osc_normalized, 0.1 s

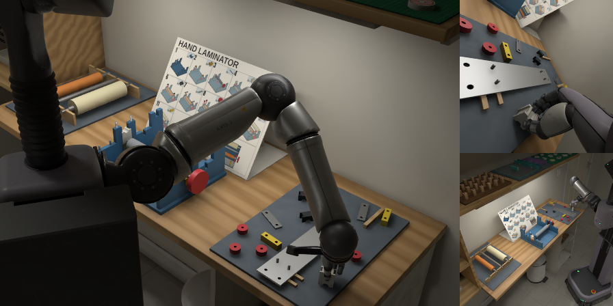R 9 -536 902, 0 0 -100, 83 -56 0, 15, tips 13 26 104, 17 53 106, 3 53 105, -11 47 102. Base. Camera -783 -41 1779, 80 -27 -54, -30 -95 2

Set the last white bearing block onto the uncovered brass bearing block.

[0.001, 0.003, 0.035, 0.000, 0.000, 0.000, 0.98, -0.003, -0.018, 0.004, 0.001, 0.009, 0.003, 0.000, 0.006, 0.000, 0.000, 0.000, 0.000, 0.000, 0.000, 0.000]
